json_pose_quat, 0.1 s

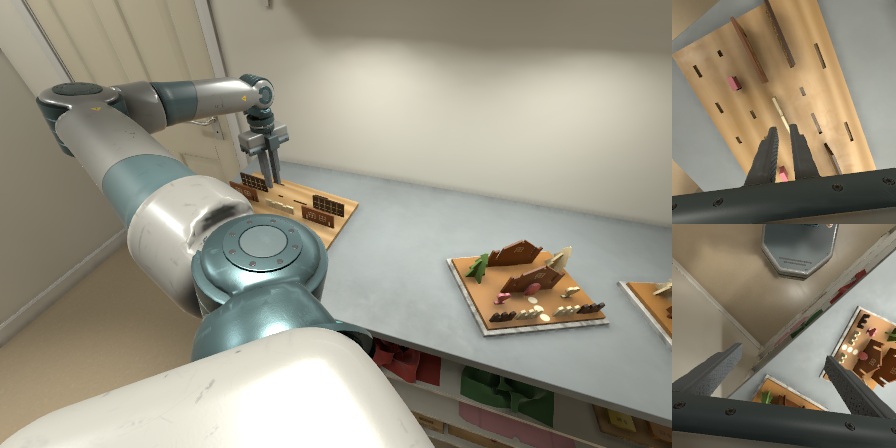R 601 -25 300, 0 0 -100, 0 100 0, 128. L 154 806 126, 1 -1 -100, 90 43 0, 18. Base. Head 69 43. Camera 83 81 606, 26 68 -68, 93 -36 0
{"right": {"position": [0.601, -0.025, 0.300], "rotation": [0.001, -0.001, -1.000, 0.000], "gripper": 0.128}, "left": {"position": [0.154, 0.806, 0.126], "rotation": [0.005, 0.533, 0.846, -0.003], "gripper": 0.018}, "base": [0.000, 0.000, 0.000], "head": [1.205, 0.750]}

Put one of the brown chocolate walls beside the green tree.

{"right": {"position": [0.601, -0.024, 0.300], "rotation": [0.000, -0.001, -1.000, 0.000]}, "left": {"position": [0.105, 0.857, 0.122], "rotation": [0.000, 0.459, 0.888, 0.000]}}
